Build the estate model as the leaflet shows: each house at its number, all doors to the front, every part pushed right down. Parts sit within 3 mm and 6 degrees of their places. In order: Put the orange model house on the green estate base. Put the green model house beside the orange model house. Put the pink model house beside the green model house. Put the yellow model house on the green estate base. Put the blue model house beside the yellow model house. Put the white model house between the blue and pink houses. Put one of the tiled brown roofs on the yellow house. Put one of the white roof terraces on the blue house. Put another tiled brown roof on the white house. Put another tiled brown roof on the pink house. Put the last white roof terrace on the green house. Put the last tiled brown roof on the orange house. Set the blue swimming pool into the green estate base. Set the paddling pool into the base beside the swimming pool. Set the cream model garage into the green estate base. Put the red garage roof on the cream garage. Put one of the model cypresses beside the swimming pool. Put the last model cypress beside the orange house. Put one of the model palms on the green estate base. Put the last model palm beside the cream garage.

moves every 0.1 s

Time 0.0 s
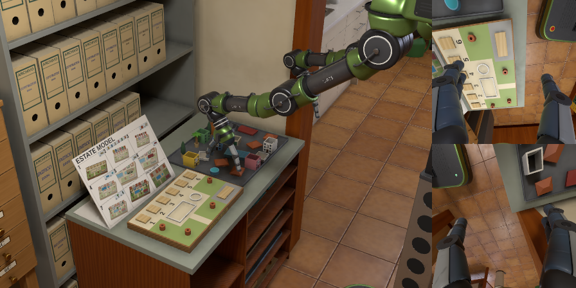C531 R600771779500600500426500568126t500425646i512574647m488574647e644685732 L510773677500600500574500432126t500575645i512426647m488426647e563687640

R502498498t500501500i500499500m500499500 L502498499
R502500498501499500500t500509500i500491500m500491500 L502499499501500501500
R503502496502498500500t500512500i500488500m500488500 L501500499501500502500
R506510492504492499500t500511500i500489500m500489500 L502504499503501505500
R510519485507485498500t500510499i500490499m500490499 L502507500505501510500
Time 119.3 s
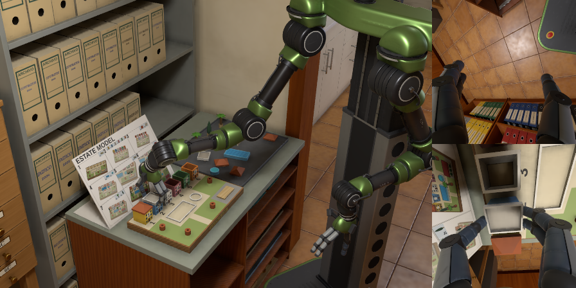C531 R441802656501600501587500450055t500464645i512536647m488536647e533737685 L602813595462590478579543544126t500575645i512426647m488426647e684737637

R501502500
hold
hold
R500500500
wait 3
Rt500509499i500491499m500492499
Rt500504500i500497500m500497500
Rt500499500i500501500m500501500
Rt500498500i500502500m500502500
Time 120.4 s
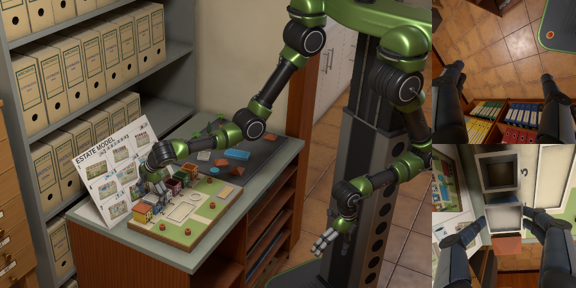C531 R441802656501600501587500450057t500463645i512537647m488537647e533737685 L602813595462590478579543544126t500575645i512426647m488426647e684738637

Rt500497500i500503500m500503500
R501499501t500496500i500504500m500504500
Rt500493500i500506500m500506500
Ri500504500m500504500
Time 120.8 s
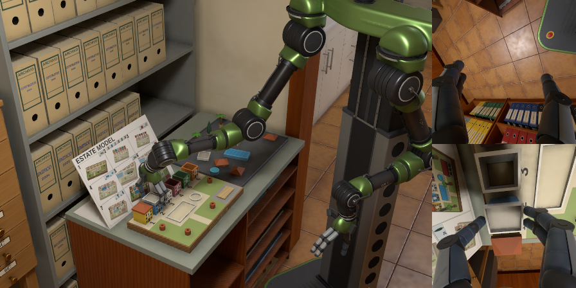C531 R441802655501600501587500450063t500460645i512540647m488541647e533737685 L602813595462590478579543544126t500575645i512426647m488426647e684737637

hold
hold
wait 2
R501497500 L501498500
R501492500e499492500 L501493500e500493500
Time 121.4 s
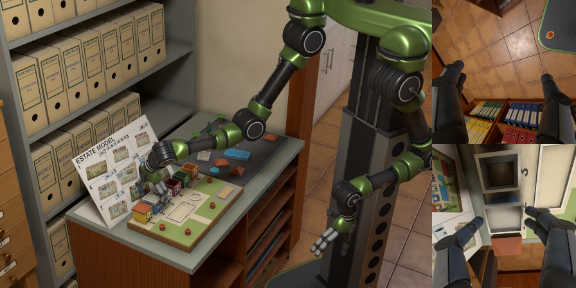C531 R441802656501600501587500450071t500455645i512543647m488543647e533737685 L602813595462590478579543544126t500575645i512426647m488426647e684737637

R501484500e499484500 L501484501e500485500
R501475500e499477500 L501475501e500477500
R501468501e500474500 L501469501e500474500
R501467501e500473500 L501468500e500473500
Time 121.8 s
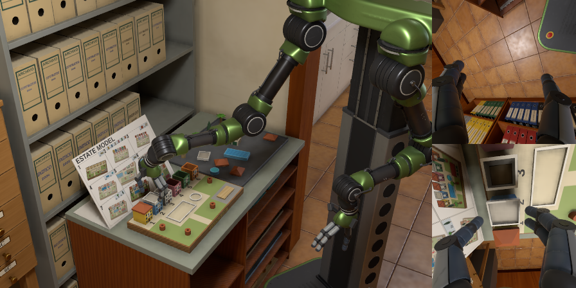C531 R441795656501600501587500450071t500455645i512543647m488543647e534731685 L602806595462590478579543544126t500575645i512426647m488426647e685731637

R501470501e499473500 L501471500e499473500
R501473500e499473500 L501473500e499474500
R501473500e499473499 L501474500e499474500
R501473500e499473500 L500474500e500474499
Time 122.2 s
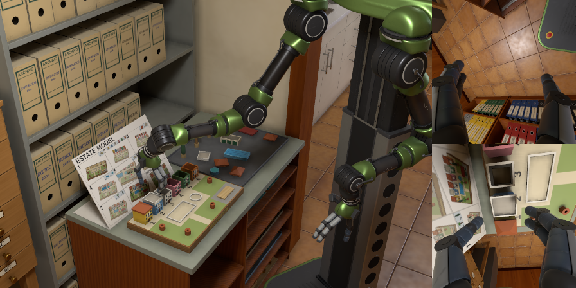C531 R441785656501600501587500450071t500455645i512543647m488543647e534722685 L602796595462590478579543544126t500575645i512426647m488426647e685722637

R501475500e499473500 L501476501e499474499
R501482501e499474499 L501482501e499476499
R501490501
hold
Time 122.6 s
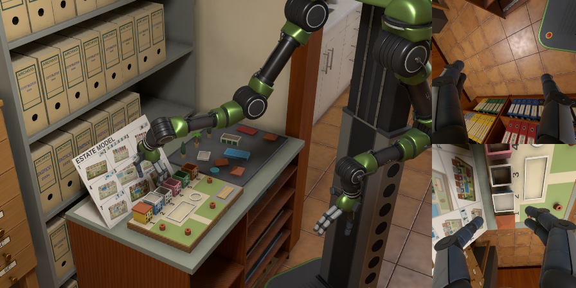C531 R441778656501600501587500450071t500455645i512543647m488543647e533714685 L602789595462590478579543544126t500575645i512426647m488426647e684714637

L500499500
hold
hold
hold
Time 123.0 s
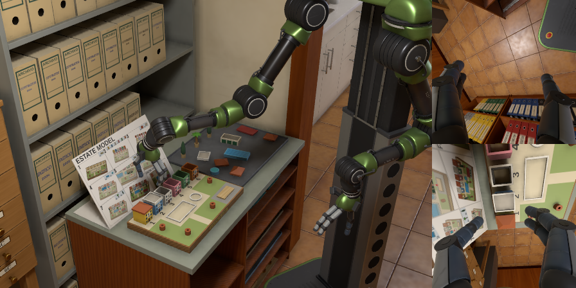C531 R441778656501600501587500450071t500455645i512543647m488543647e533714685 L602789595462590478579543544126t500575645i512426647m488426647e684714637

R505498505500504501500
R510499512499509501500
R522499528498521503500
R533499543497533504500
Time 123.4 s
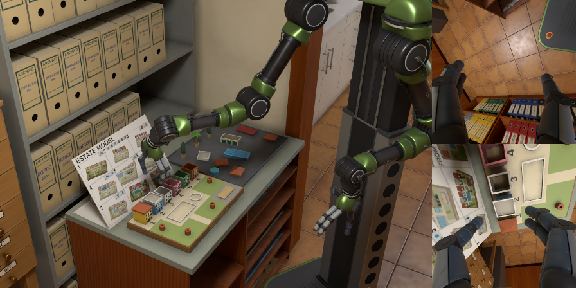C531 R445778661499600499578501438071t500455645i512543647m488543647e537716687 L602789594462590479579543544126t500575645i512426647m488426647e684714637

R543499555496543505500
R548499562494547507500
R551500564493549509500
R551500565492550510500
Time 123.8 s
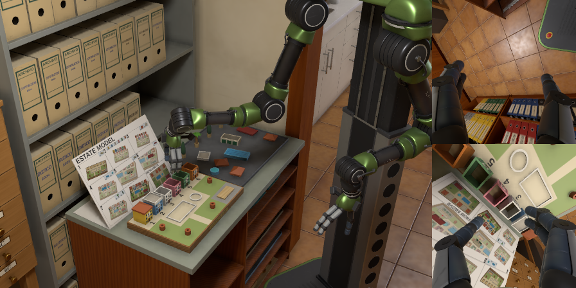C531 R461778682488599495535499406071t500455645i512543647m488543647e552725697 L602789595462590478579543544126t500575645i512426647m488426647e684714637

R551500564492550510500
R551500564492550509500
R551500564492550509500
R551500564492550510500
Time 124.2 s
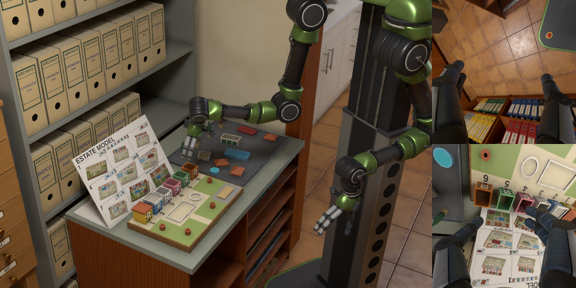C531 R477778703473596496478490403071t500455645i512543647m488543647e570730706 L602789595462590478579543544126t500575645i512426647m488426647e684714637

R551500564492550510500
R551500563492550509500
R550501563493550508500
R550505562494549506500
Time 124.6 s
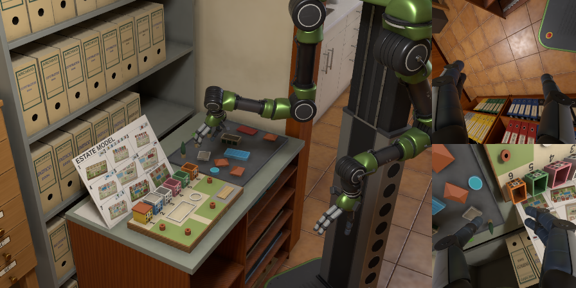C531 R493778726463593506430476433071t500455645i512543647m488543647e586730709 L602789595462590478579543544126t500575645i512426647m488426647e684714637

R547518560495548502500
R543533556495545497500
R532548543495534492500
R521557529495523487500
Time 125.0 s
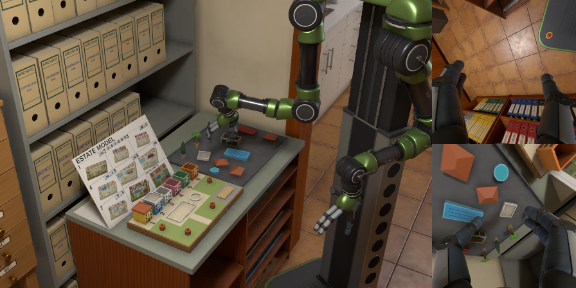C531 R507790744472595516406476475071t500455645i512543647m488543647e590730707 L602789595462590478579543544126t500575645i512426647m488426647e684714637

R509560515495511483500
R503556506495505480500
R500543501495501482500
R499527500496500486500
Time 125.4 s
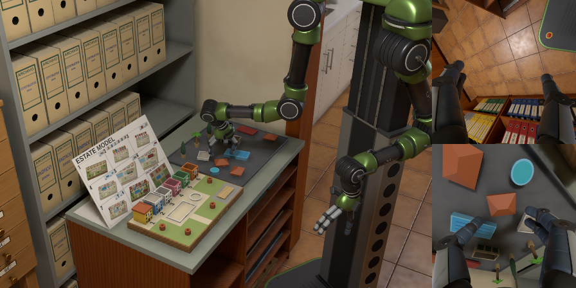C531 R509808746494599512402496482071t500455645i512543647m488543647e576730711 L602789595462590478579543544126t500575645i512426647m488426647e684714637

R499513500497500492500
hold
hold
hold
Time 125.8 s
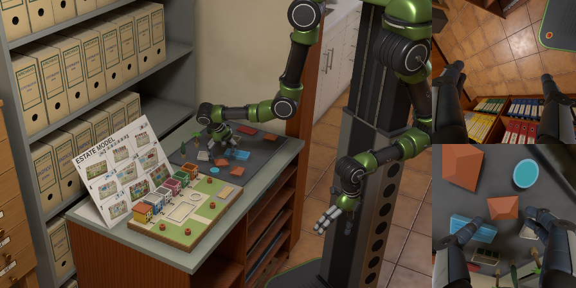C531 R508810746499600510402500483071t500455645i512543647m488543647e570730712 L602789595462590478579543544126t500575645i512426647m488426647e684714637

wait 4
R501500499
hold
hold
hold
R501500500500500501500
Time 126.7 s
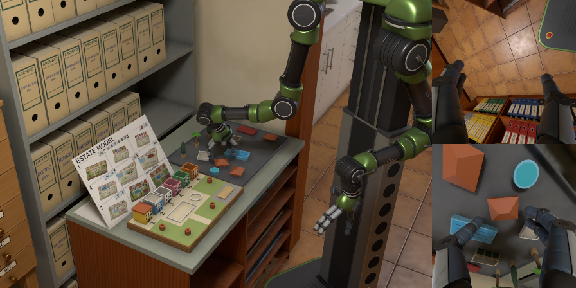C531 R509810746498600510402500482071t500455645i512543647m488543647e571730712 L602789595462590478579543544126t500575645i512426647m488426647e684714637

R501502500501500502500
R501511500
R501520500500500500500
R501524500
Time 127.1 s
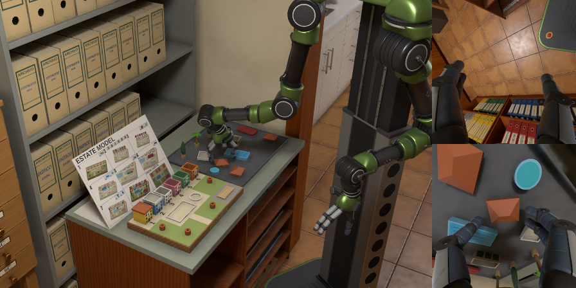C531 R509814746497599510402499482071t500455645i512543647m488543647e571730712 L602789595462590478579543544126t500575645i512426647m488426647e684714637

R500521500
R501513500
hold
R501501500500500500500
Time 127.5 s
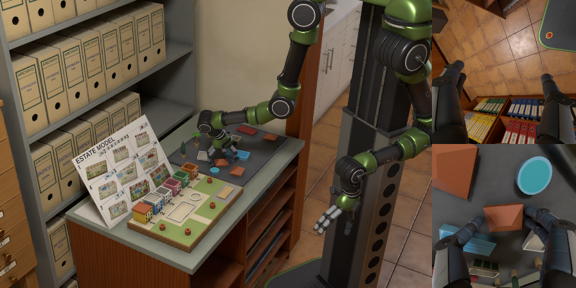C531 R509819746498599510402500482071t500455645i512543647m488543647e568729713 L602789595462590478579543544126t500575645i512426647m488426647e684714637

hold
Rt500509500i500491500m500492500
Rt500502500i500499500m500499500
Rt500506500i500495500m500496500
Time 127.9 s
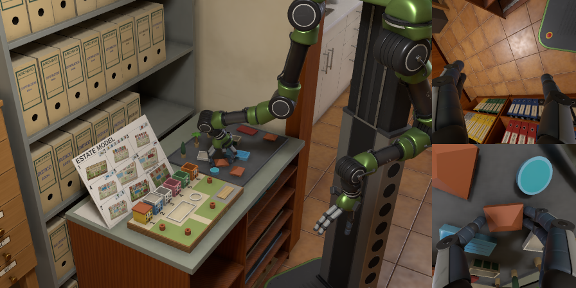C531 R509819746498599510402500483063t500460645i512540647m488540647e568729713 L602789595462590478579543544126t500575645i512426647m488426647e684714637

Rt500510499i500491499m500492499
Rt500514498i500489499m500489499
Rt500512498i500489499m500489499
Rt500512498i500489499m500489499
hold
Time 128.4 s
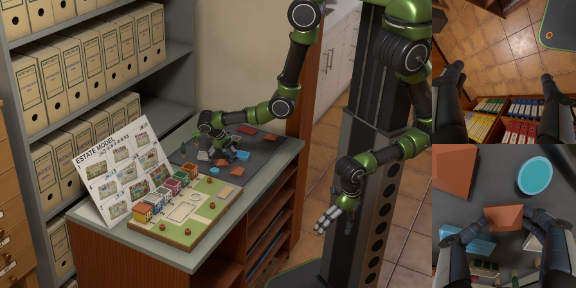C531 R509819746498599510402500483055t500464645i512537646m488537647e568729713 L602789595462590478579543544126t500575645i512426647m488426647e684714637

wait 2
R500495500501500501500
R500487499501499502500
R497472496502496504500
R493457490502491505500
